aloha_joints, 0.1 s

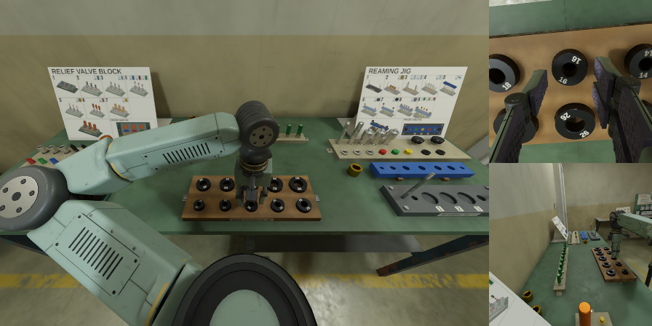R joints -69 100 63 141 63 98 108, 492 -20 63, 0 0 -100, 9 100 0, 46. Torso joints 585. Base. Head 0 46. Camera 236 0 475, 69 0 -72, 0 -100 0
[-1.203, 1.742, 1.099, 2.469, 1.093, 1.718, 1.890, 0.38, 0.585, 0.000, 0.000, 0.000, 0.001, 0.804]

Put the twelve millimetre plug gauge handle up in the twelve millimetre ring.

[-1.199, 1.816, 1.130, 2.336, 1.087, 1.703, 1.998, 0.25, 0.585, 0.000, 0.000, 0.000, 0.000, 0.804]
